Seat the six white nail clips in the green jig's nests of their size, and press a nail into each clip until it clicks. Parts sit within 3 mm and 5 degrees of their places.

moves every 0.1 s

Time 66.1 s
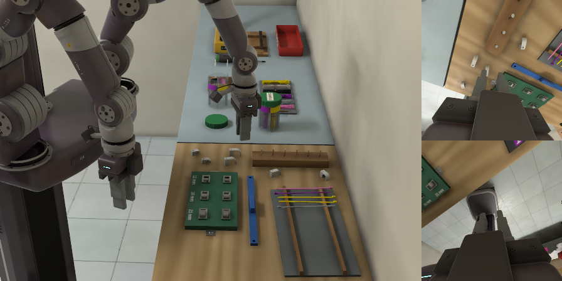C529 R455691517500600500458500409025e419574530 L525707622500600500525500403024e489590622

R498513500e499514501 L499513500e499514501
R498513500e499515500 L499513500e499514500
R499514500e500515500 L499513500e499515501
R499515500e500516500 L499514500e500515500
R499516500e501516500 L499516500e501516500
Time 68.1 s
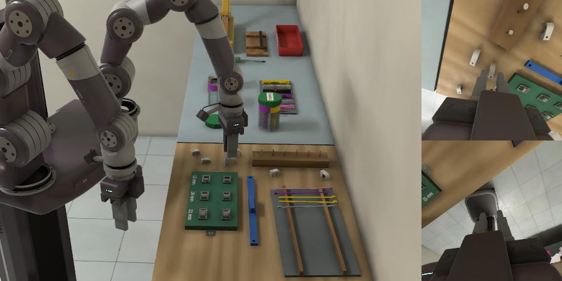C529 R455704517500600500458500409025e418589530 L516721623500600500526500403024e484602622

hold
hold
L499506500
L499512500
L499512500
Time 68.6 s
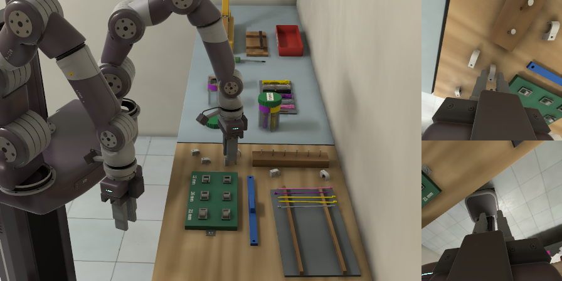C529 R455704517500600500458500409025e418589530 L516724623500600500526500403024e486604622

L499507500
L499503500
hold
hold
hold
L499499500500500500476
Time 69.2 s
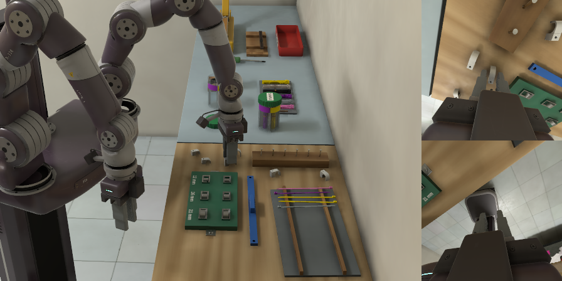C529 R455704517500600500458500409025e418589530 L516726623500600500526500403024e487605622

hold
hold
hold
L500493500
L500481500
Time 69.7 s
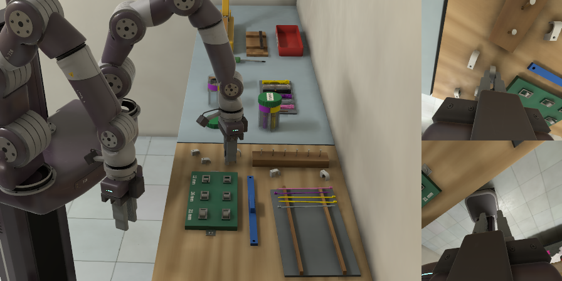C529 R455704517500600500458500409025e418589530 L517724623500600500526500403011e487605622

L498471494500505500500
L496468485500513500500
L495474472500523500500
L492485459500533500500
L491493450500541500500
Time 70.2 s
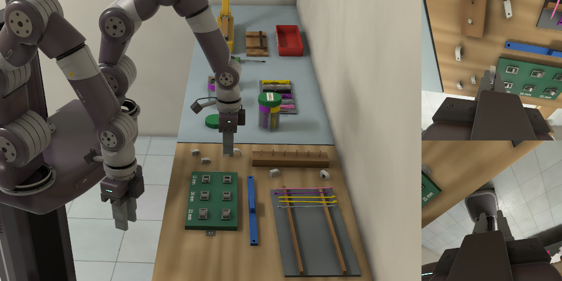C529 R455704517500600500458500409025e418589530 L514712609501600501487501401011e477597617

L491497445499546501500
L490499443499547501500
L489500441499548501500
L489501441499548500500
L489503441499549500500
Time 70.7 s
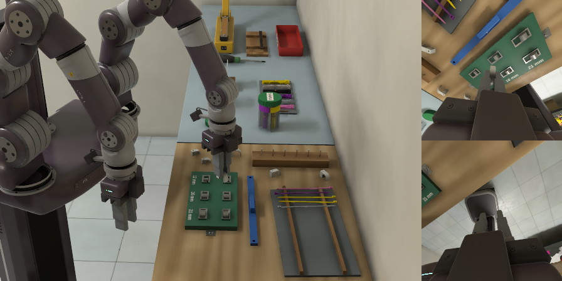C529 R455704517500600500458500409025e418589530 L510712579501600501416501446011e474598601

L491505445498546500500
L491508452498540501500
L493510462499531501500
R499499501 L495511473499523500500
L497508484499514500500
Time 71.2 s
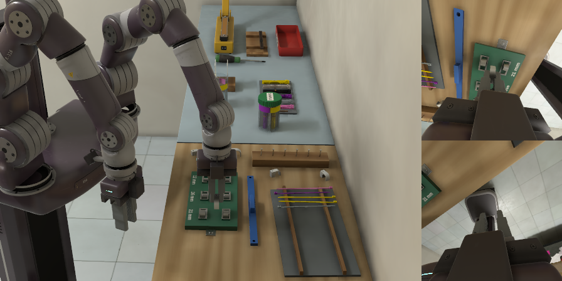C529 R455704517500600500458500409025e418589530 L507716558500600501400500502011e475604588

L498504494
hold
hold
hold
hold
L504500500
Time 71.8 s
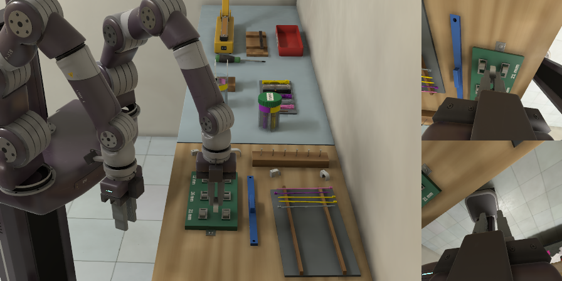C529 R455704517500600500458500409025e418589530 L507717557500600500400500504011e475605587

L510500500
L512501499499501500500
L512501499
L508503500
L505505501
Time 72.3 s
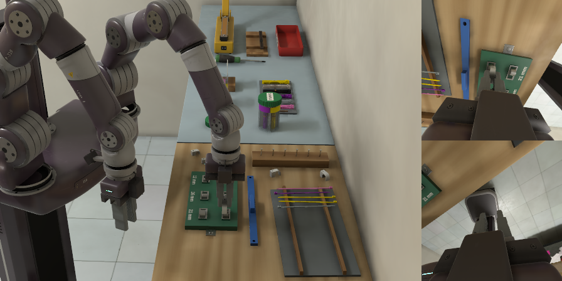C529 R455704517500600500458500409025e418589530 L512718557499600499400499505011e478608586

L502507501
L500508500
L499507500
L499504501
L499502501
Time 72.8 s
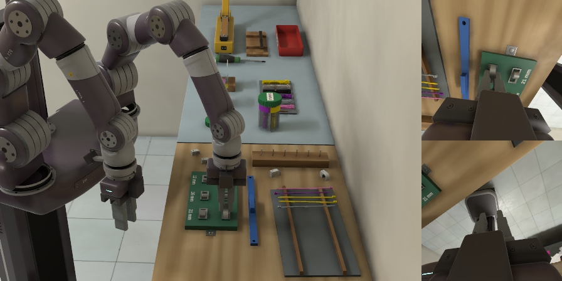C529 R455704517500600500458500409025e418589530 L513721557500600499400500505011e480610585

hold
hold
hold
hold
hold
L499499500500500500513
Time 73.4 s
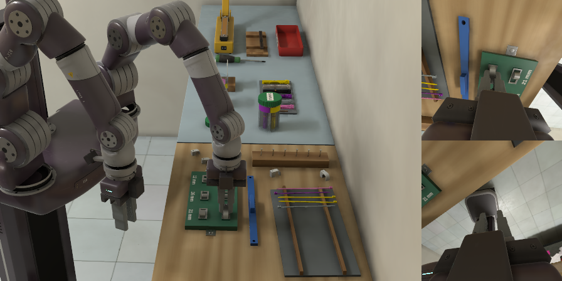C529 R455704517500600500458500409025e418589530 L513722557500600499400500505011e480610585

hold
hold
L500499501
L500494501
L500483501
